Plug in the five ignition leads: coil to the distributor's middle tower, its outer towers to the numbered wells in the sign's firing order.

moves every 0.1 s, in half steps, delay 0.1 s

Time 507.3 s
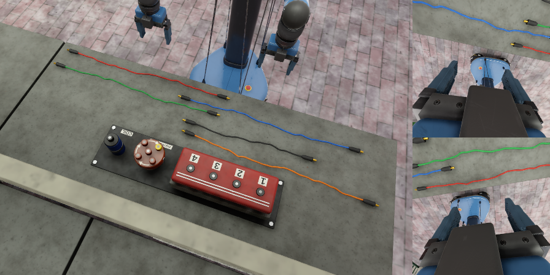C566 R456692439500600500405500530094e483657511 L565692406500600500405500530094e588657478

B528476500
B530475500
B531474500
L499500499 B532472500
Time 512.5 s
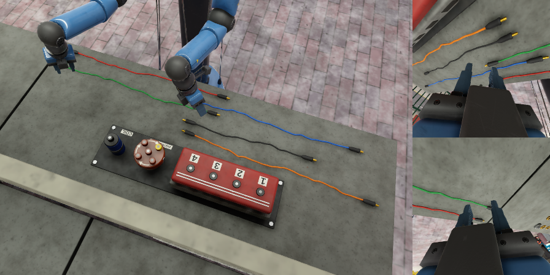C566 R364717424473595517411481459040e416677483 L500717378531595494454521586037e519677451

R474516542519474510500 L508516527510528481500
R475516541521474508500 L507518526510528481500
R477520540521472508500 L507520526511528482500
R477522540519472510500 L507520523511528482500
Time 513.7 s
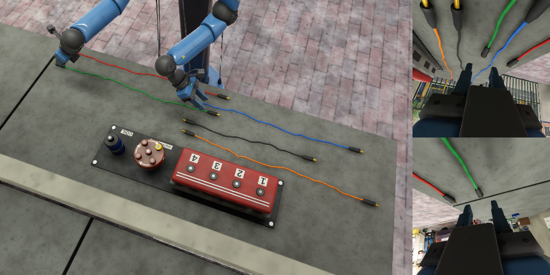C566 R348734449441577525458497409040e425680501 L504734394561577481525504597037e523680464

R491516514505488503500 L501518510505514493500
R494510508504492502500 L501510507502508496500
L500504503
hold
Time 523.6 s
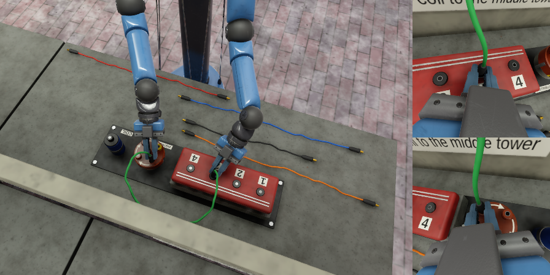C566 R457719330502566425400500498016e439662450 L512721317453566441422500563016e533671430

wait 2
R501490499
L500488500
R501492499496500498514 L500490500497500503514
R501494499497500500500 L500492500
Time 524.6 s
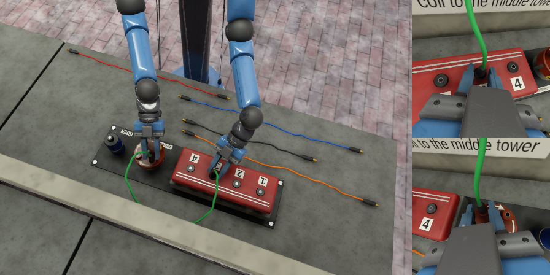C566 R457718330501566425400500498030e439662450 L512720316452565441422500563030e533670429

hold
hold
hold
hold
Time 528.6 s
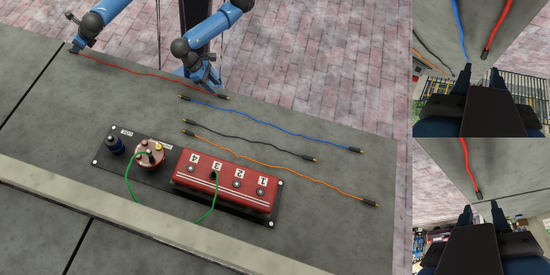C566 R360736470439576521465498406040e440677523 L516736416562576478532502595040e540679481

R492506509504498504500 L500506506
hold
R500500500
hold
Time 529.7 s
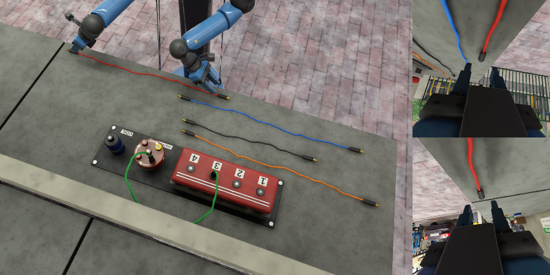C566 R358737472437574522467500406040e441677523 L516738417563574477533501594040e540679480

R486510505501500504500 L511512498
R474520510503498506500 L523522493501500499500
R464530514502498509500 L532532490
R463538512501500507500 L532538490
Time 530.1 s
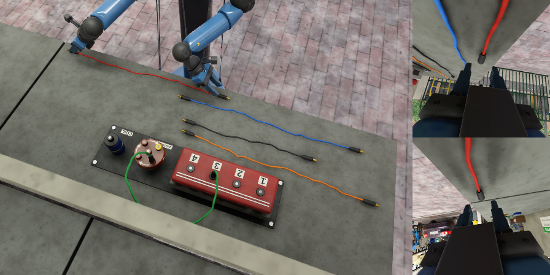C566 R353741474434572523468500405040e440678521 L520741416563574478533500594040e540679481

R470540511501500504500 L527540492501500501500
R480532507 L519530494
R490520504 L510518496
R496508501 L503508497
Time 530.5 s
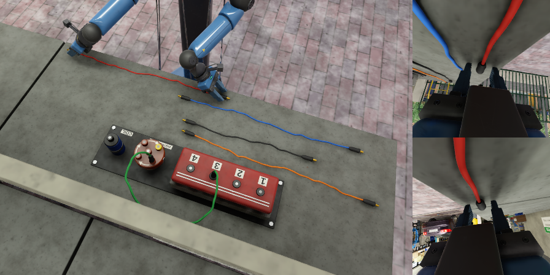C566 R347749476432570523468500405040e439679517 L525749414563575479533499595040e540679482

R499502501
hold
R500500500500500500460 L500500500500500500460
hold
hold
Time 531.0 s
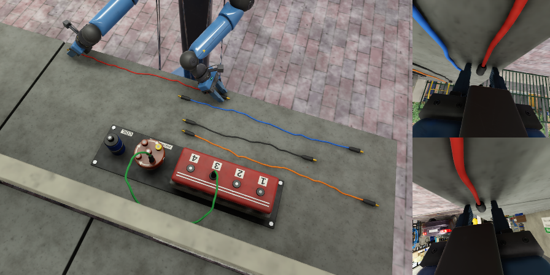C566 R347749476432570523468500405040e438679516 L526750414563575479533499594040e540679482

hold
hold
hold
hold
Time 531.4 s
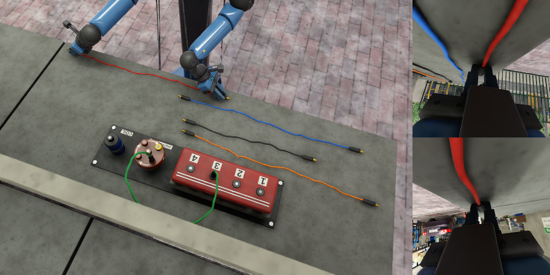C566 R347749476432570523468500405016e438679516 L526750414563575479533499595016e540679482

hold
R504490499499502499500 L500492500499500501500
R507478496497504497500 L500482500498498504500
R512462489495506494500 L501468501497494508500
R516448475491510492500 L501454501495490512500
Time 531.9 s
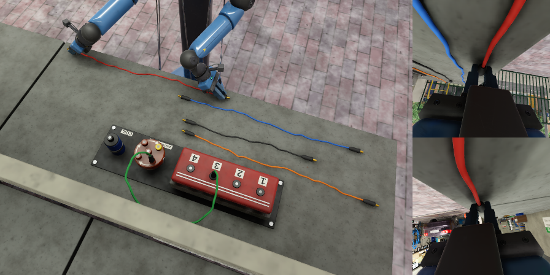C566 R348747475433571523466499406016e439679517 L525748414562575478532501595016e540679483

R518442451491518492500 L500446500496486517500
R519442429492524491500 L499444496495484521500
R520446415491526490500 L499446496494482524500
R523448415491526490500 L497448494494480524500
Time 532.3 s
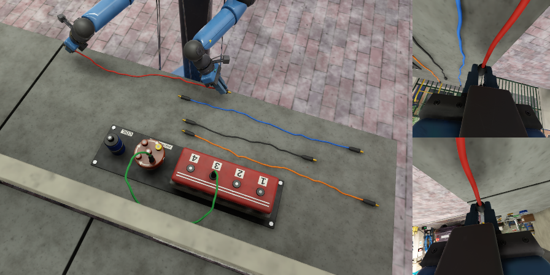C566 R352735466440576526455495411016e434680514 L525736414553582481522508597016e542678488

R536448420486526488500 L497450494494480524500
R549448429481526485500 L499450496493480525500
R560452441477524486500 L500448497492480524500
R565456450474522486500 L497448497493480522500
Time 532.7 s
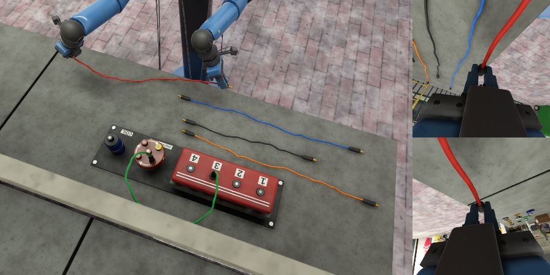C566 R359723448453584528438491422016e426680502 L525725413539591484505515599016e541677491

R569462460473518484500 L496452496494480524500
R571466466470518484500 L496454490493480525500
R572470470468518486500 L495454488493480525500
R572472473468516486500 L494456487493480525500
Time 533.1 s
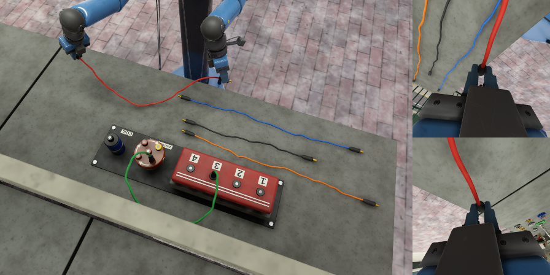C566 R375715438466593515426483435016e425680500 L524714411524596484486519597016e538677493

R574472474468514486500 L494460484493480525500
R575472476468516486500 L494462484493482525500
R575472476468516486500 L492462483493482525500
R574472474470516487500 L490462480493482525500
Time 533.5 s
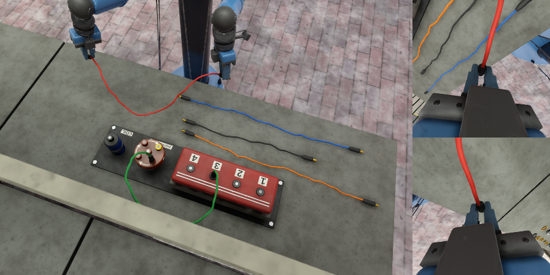C566 R391708432476597496417477449016e428680506 L523705408507598482468520593016e534678491

R575472473468516486500 L491464478493482525500
R575472473468514486500 L490468477491482526500
R575470473468514486500 L490468474491482526500
R574470474468516486500 L489470472491482526500
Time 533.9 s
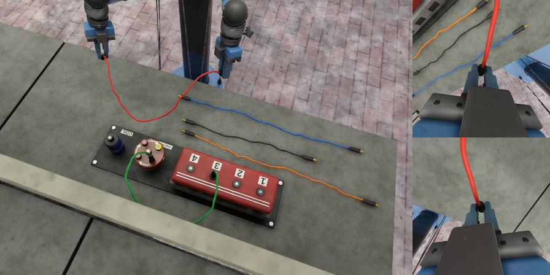C566 R408702426484595475410475465016e428680512 L520697403491597476452517586016e531679487

R574470474467516487500 L487470471491482526500
R574470474467516487500 L487470471491482526500
R575470473468514486500 L486472469490482525500
R574470471470514487500 L486472464490482525500
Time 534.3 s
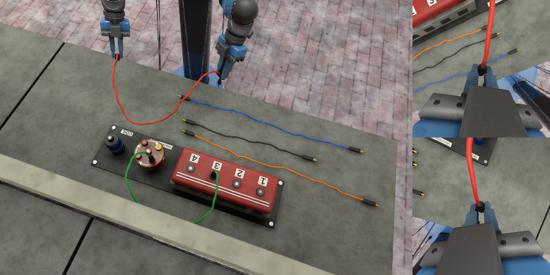C566 R424695421488588454404478483016e426679519 L518690397476592468437510577016e529680483

R573470467468516488500 L483474454489484526500
R572472457470514487500 L478478439489484526500
R563476435472510487500 L473484425490488522500
R549480413478504487500 L471492413489492518500
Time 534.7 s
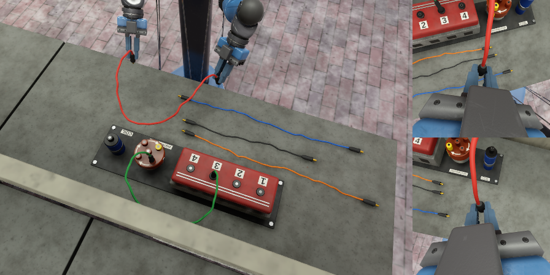C566 R440688413490576436401485498016e422679518 L514685387463582457426503567016e529680478

R528490400486500491500 L468500408489494512500
R510496394495496494500 L468506408488498508500
R502500394499494496500 L468508410490500507500
R497500395499492496500 L469508412491498505500
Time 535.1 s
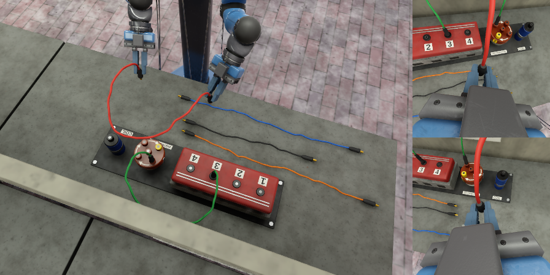C566 R448686392494569428400492500016e428680502 L507684367457575449423500564016e530680466

R496502396500492497500 L471512413491498505500
R494506398500492497500 L471516416491500505500
R494512398500492497500 L472524418491500505500
R494518401500494497500 L475534421493500504500
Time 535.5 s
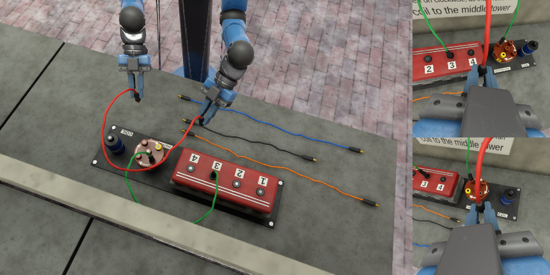C566 R447687369500569428400495495016e432678483 L500687347454570445423499564016e529678453

R492528405500494497500 L475546431494500503500
R492540410500494497500 L476554438496500501500
R492554422500496497500 L482562447
R489564434503496497500 L485566457
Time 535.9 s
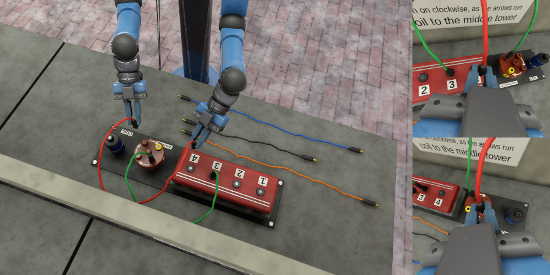C566 R447692350505570428400497491016e432672466 L495695333452566442423500564016e528676443

R488568454 L489562472
R490562471 L494554484
R491546484501500499500 L498538491
R492528494 L497522497500498500500
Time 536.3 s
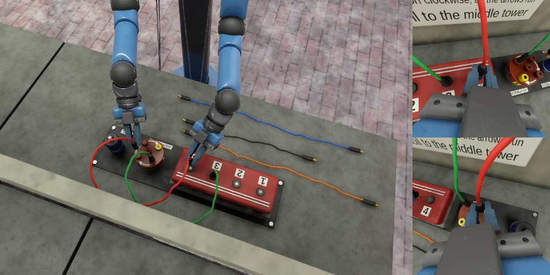C566 R445707336507570429401499489016e432667457 L492710324452566442423500563016e527674438

R496512498 L497510500
L500502500501500499500
hold
L501500501
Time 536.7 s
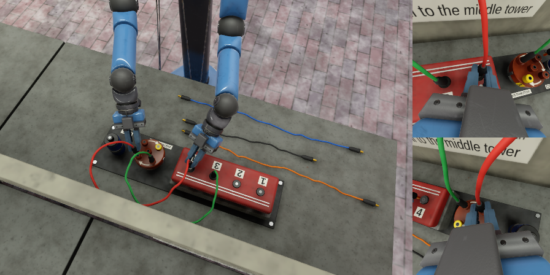C566 R444711335508571430401500489016e432666456 L491713323453566442422500563016e526673437

R501502501 L501502501
R500512500500500503500 L501508501497500500500
R500520500 L503516503
R500518500 L501518504
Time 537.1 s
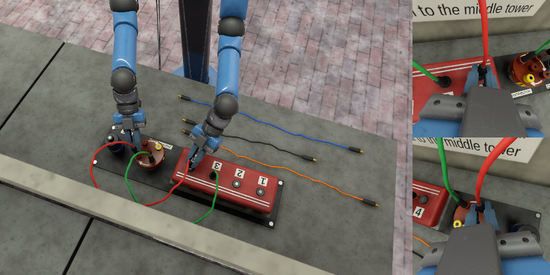C566 R444712335508571430401500489016e432666455 L491713323453566442422500563016e526674437

R499514501 L500514503
R499510501503500500500 L500512500
R499512501 L500512500501500499500
R500520503503500500500 L503520503503500497500
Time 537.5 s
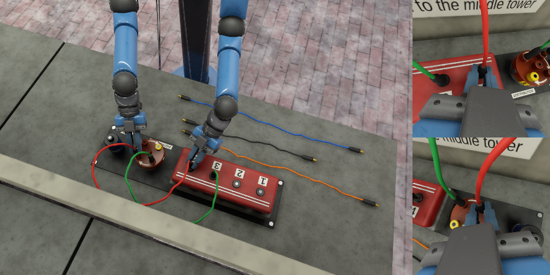C566 R444716335507571430401499489016e432666455 L492717323453565441422501563016e527674437

R500532506506500500500 L504530504506500495500
R500542508511498501500 L505542506509500495500
R498552510514498501500 L504550507512502495500
R499560511517500501500 L505560509515502492500
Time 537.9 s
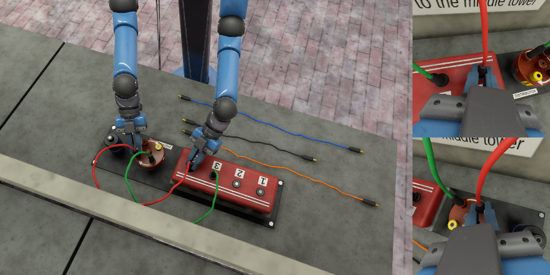C566 R444718335508571430401499488016e432665453 L492719323453566441422501563016e526673436

R499570511520500501500 L504570507518502490500
R499572511523498501500 L504572507
R498570510524498503500 L504568507519500491500
R498566510524500503500 L504566507520500490500
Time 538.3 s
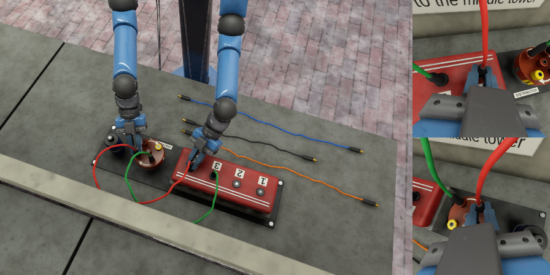C566 R444719335508571430401499488016e432663451 L492720323454567442423502563016e526672434

R498560510 L505560506
R500544508511500501500 L504544504510500496500
R500524506503502500500 L503526503503500500500
R500508503499502501500 L501508501499500501500
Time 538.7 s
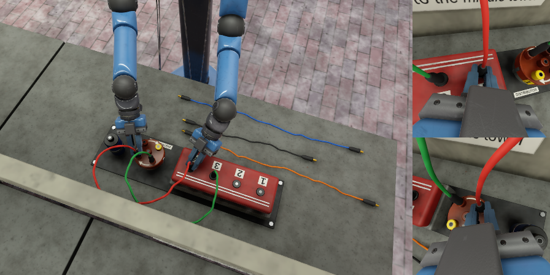C566 R444719335508573432401499488015e432664451 L492721323454567442423501563016e526673434

R501494501493502501500 L500494500496498504500
R500492500 L500490500
hold
R500490500
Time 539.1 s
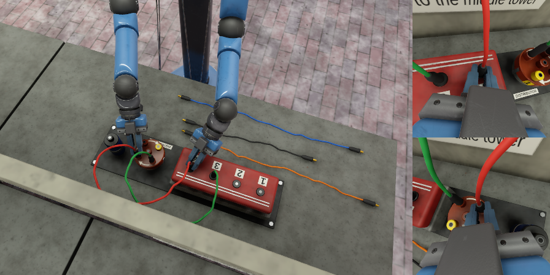C566 R444719335507571430401499489015e432666455 L492721323453565441422500563016e527674438

hold
R501492501497500500514 L501490501499500501514
R501494501 L501494501
R501496501
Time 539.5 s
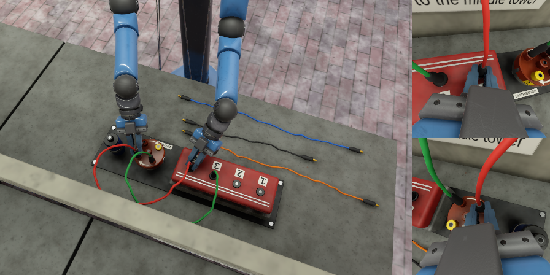C566 R444719335507571430401499489015e432666455 L492721323453566441422500563016e527674437

R500492508 L507492507497500500500
R498486518 L512484516
R495484539501498501500 L524480535500502497500
R494470554504496504500 L533468546502504493500
